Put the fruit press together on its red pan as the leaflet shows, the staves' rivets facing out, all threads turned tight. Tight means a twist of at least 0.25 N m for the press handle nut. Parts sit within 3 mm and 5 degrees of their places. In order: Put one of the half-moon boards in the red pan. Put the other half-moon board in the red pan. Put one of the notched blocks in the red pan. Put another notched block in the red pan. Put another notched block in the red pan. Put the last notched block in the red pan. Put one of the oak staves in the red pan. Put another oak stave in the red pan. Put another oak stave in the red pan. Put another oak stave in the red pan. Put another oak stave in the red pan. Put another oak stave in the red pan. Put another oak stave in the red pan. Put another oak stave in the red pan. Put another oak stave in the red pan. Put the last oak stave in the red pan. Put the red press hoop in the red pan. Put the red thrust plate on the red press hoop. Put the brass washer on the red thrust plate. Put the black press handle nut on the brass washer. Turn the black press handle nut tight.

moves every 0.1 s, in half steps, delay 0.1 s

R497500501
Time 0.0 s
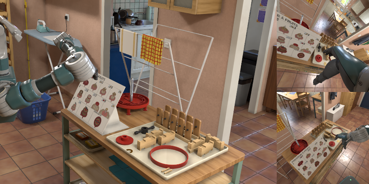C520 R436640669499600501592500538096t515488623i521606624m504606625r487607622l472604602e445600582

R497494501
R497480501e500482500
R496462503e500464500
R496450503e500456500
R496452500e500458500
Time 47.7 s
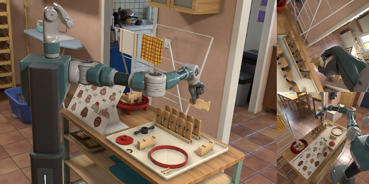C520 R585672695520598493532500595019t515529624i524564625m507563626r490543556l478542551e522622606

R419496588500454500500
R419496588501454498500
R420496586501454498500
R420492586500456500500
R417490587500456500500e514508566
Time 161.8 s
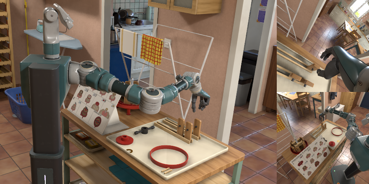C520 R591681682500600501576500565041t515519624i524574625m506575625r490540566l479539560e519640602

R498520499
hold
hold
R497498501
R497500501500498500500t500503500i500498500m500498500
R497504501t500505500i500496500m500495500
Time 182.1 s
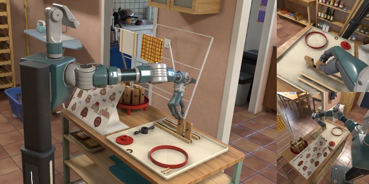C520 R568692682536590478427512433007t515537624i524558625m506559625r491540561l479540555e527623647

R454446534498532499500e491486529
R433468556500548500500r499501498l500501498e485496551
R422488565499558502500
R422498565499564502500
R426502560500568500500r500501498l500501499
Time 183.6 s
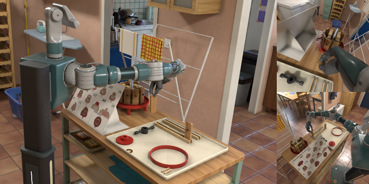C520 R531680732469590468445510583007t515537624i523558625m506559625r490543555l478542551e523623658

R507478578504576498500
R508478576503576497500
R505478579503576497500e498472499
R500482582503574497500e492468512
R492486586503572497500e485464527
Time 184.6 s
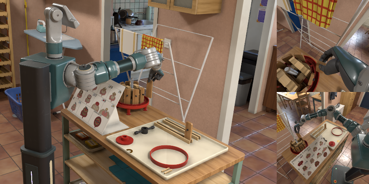C520 R526675779463590521565509575007t515537624i523558625m506559625r490543555l478542551e517609667

R449516567503528497500e455524564
R458516548501514498500e465532549
R470510532501506498500e475530534
R483504514e486516519
R490500502
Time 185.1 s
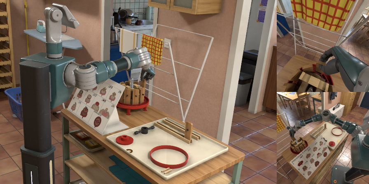C520 R516679794468590528578508563007t515537624i523558625m506559625r490543555l478542551e506613682

hold
hold
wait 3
Rt501515495m499490496
R498498496
hold
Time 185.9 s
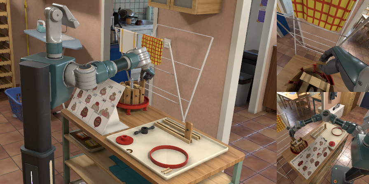C520 R515679794468590528578508563007t515537624i523558625m506559625r490543555l478542551e506613682

R497498497
hold
R493500496504498498500
R488504489512496495500
R486504485515496495500e520498477
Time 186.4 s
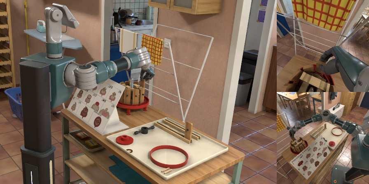C520 R515679794468590529577507563007t514536624i523558625m505558625r490543555l478542551e506613682

Re512506489
hold
hold
hold
hold
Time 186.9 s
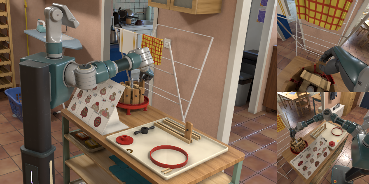C520 R514679792470589535576501565007t514536624i523558625m505558625r490543555l478542551e509612679

hold
R495500496503500500500
R494502495
R494506495503500500500
R495508496
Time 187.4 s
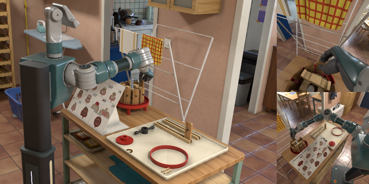C520 R514680792470588536576500565007t514536624i523558625m505558625r490543555l478542551e509612678

R497510497
R497508497
R496508499t500515495m500491495
R495508496
R497510497
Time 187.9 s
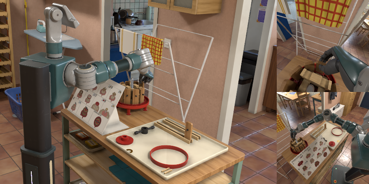C520 R514683792470588536576500565007t514536624i523558625m506558625r490543555l478542551e509614678

R497510497e501518498
R496508499e503524500
R497508497e503522500
R497504497
hold
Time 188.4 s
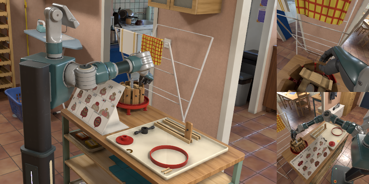C520 R514685792470588536576500565007t514536624i523558625m506558625r490543555l478542551e510617678

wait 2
Rt500508498i500496499m500495498
R496496499t499500500i500499500m500499500
R496494499t500499500i500501500m500501500
R496490499t500499500i500502500m500502500
R495474496t500499500i500503500m500502500
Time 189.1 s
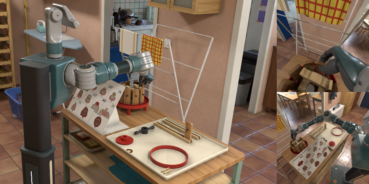C520 R514685792470588536576500565010t514534625i523559625m506559625r490543555l478542551e510617678

R498456490500498500500t500498500i500503500m500503500
R503448466500486500500t501491500i500509500m500508500r500498504l500499503
R508456436497470500500t501488500i500511500m500511500
R514474411496456499500r500498507l501498506
R516492400496446499500r500500504l501499503
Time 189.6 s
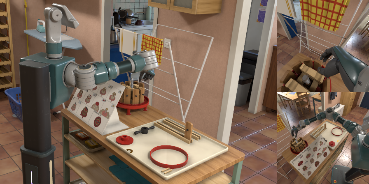C520 R515675783465589530566500575030t515524625i523570625m506569625r490541559l478541553e516613670

R516506397496440499500r500500504
R513508400496436499500l500500502
R512506404497432497500r500500502e520538446
R512506407497430497500r500500502
R515506410497430497500l500500502
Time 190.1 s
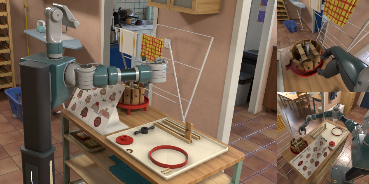C520 R520676756457590505517502599035t514521625i523572625m506572626r490541565l478540558e526622649

R519510411497430497500r500499501
R522508413498428496500
R525508416497428495500
R527508417497426495500e492504527
R530510420498426496500e490500533
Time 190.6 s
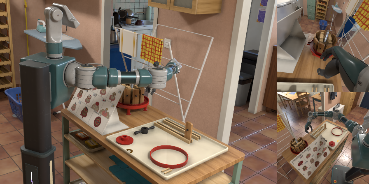C520 R527678733467592479455504589035t514521625i523572625m506572626r490540566l478540559e527627646

R534508421500428494500
R539508422500428494500
R541508422500426494500
R544508425500428494500
R549508426501428496500
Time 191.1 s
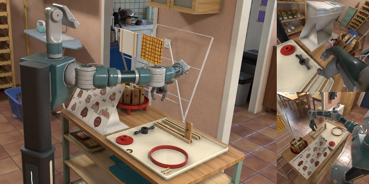C520 R538681712491593466410507544035t514521625i523572625m506572626r490540566l478540559e525627652

R553508427501430496500e494496513
R557508428502430494500e499490504
R562506426504432495500e504488495
R563506425503434497500e506488484
R566508425503436497500e508492478
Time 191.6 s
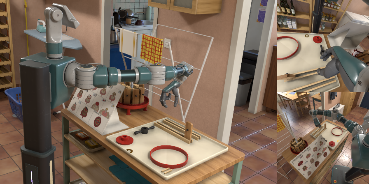C520 R555683694515595471402510483035t514521625i523572625m506572626r490540566l478540559e525625651

R569510424504438498500e509494468
R569510424504444498500
R559510429503454500500
R545512439501464498500
R529514454501478498500
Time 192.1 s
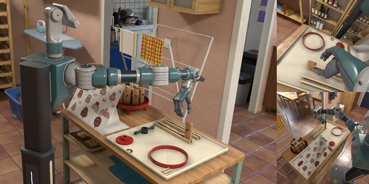C520 R574686676527595485422512439035t514521625i523572625m506572626r490540566l478540559e528623640

R516514466501490498500
R506508481
hold
R496500499500500500500
hold
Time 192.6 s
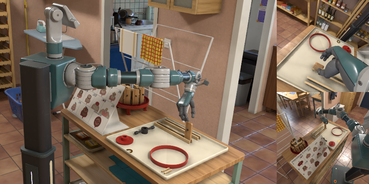C520 R578689670528595488426513434035t514521625i523572625m506572626r490540566l478540559e529624635

Rt501504500i500498500m500497500
R497504500t501506500i500496500m500495500
R499512502m500495500
R499522502t500505500i500496500m500495500
R498528499t500505500i500496500m500495500
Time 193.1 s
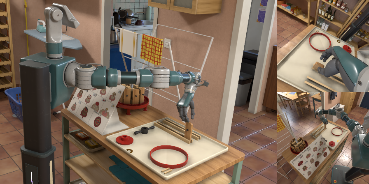C520 R578691670528595488426513434026t515527625i523568625m506567626r490540566l478540559e529625636

R497524497t500505500i500496500m500495500
R497516497t500504500i500496500m500494500
R496508499t500505500i500496500m500494500
R496502499t500505500i500496500m500494500
Rt499505500i500496500m500494500
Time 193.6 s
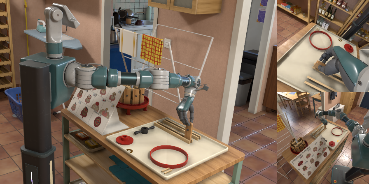C520 R578696670528595488426513434011t516534625i523562625m506559626r490540566l478540559e529627637

Rt499500499i500496500m500500499
Ri500496500
Ri500495500
Rt500505499i500499500m500497499
Rt501512497i499497498m500494498r500500498l501500499
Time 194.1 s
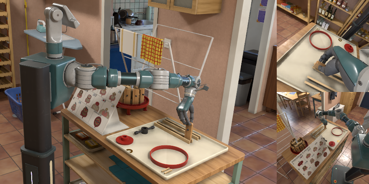C520 R578696670528595488426513434010t515532624i524557626m506558625r490540566l478540559e529627637

Rt502519494i499494497m500492497r500500497l501500497
Rt502520493i499492496m500491496r500500497
R497496497r500500497l501500497
R497482497t501518494i498492497r500500497
R496466499498502499500r500500497l500500498
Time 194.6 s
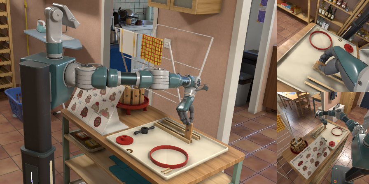C520 R578696670528595488426513434006t515535624i524556624m507557625r490540562l479540556e529627637

R489448506498508499500m499490496r500500497l500500498
R481436515500516500500
R460442537500534500500m499490495r500501498l500501498
R443456556500552500500
R434470567499564502500
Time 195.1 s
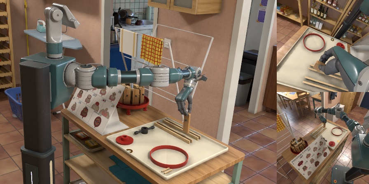C520 R573683676525595483416513448006t515536624i523557625m507557626r491540558l479540553e529623638

R435478565499570502500r499501499l500501498e487486545
R438482562499572502500e491492532
R440484559502574501500e496500510
R442486558502578501500i499493498m498490495r500501499
R447486557502580501500
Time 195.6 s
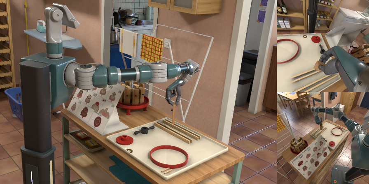C520 R556678693508595470401512509006t515536624i523556625m507557625r490541557l478542551e527621646

R450486560502580501500
R455488561502580501500
R459490562502580501500e506498466
R463490563503580500500e506492463
R468490565503582500500e506494463
